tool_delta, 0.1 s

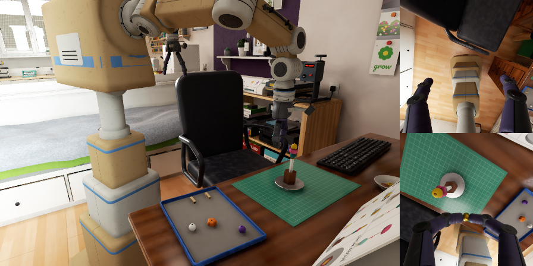R 241 289 693, 0 100 1, -52 0 -85, 8, tips 0 -13 129, 0 11 130. L -127 102 1208, 0 100 0, 75 0 -67, 126, tips 0 75 146, 0 -74 147. Base. Camera 451, -1 33 94, 100 2 0

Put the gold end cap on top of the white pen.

R518474480500500459492t500504498i500492496 L500500500500500500500
